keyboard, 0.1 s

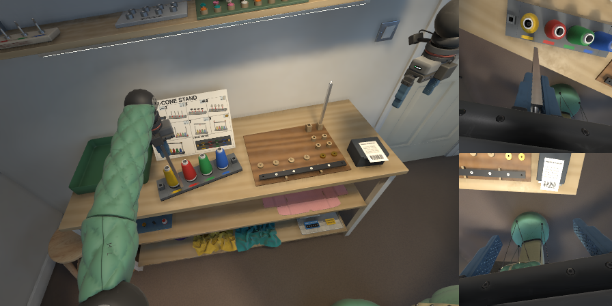R 496 431 551, 0 100 0, 92 0 40, 110. L -290 562 519, 1 100 0, 94 -1 34, 12. Base. Camera 855, -8 75 66, 99 11 0

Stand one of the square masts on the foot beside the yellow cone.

L> a22 f2 w1 x11
